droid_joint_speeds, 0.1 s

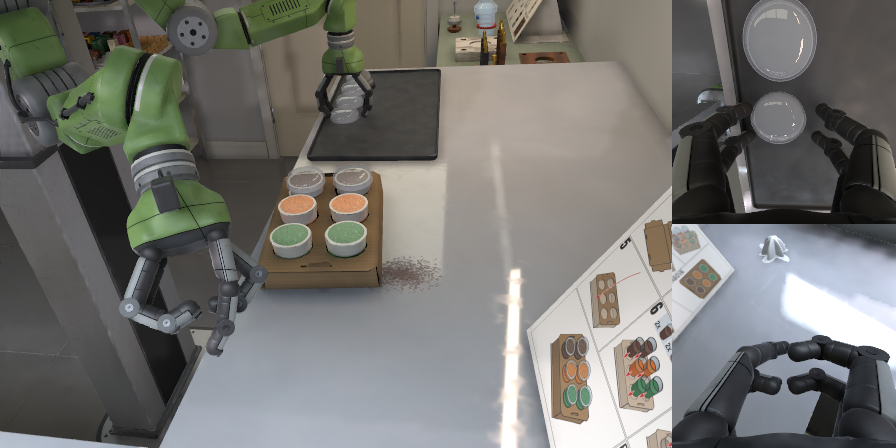R joints 36 -31 51 93 139 84 -91, 411 -528 181, 35 -61 -71, -87 -50 0, 0, tips 0 0 147, 18 11 108, -18 11 108, -18 -11 108. L joints 27 -21 42 78 138 123 -68, 383 350 26, 0 0 -100, 100 2 0, 70, tips 19 43 146, 18 -43 146, -18 -43 146, -18 43 146. Torso joints 832. Base. Camera 618 -856 545, -20 80 -56, 98 17 -9

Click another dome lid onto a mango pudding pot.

[0.00, 0.00, 0.00, 0.00, 0.00, 0.00, 0.00, 1.00, 0.000, 0.000, 0.000, 0.000, 0.000, 0.000, 0.000, 0.000, 0.000, 0.000, 0.000, 0.000, 0.00, 0.06, -0.09, -0.05, 0.07, -0.12, 0.07, 0.44, 0.000, 0.000, 0.000, 0.000, 0.000, 0.000, 0.000, 0.000, 0.000, 0.000, 0.000, 0.000, 0.000, 0.000, 0.000, 0.00]
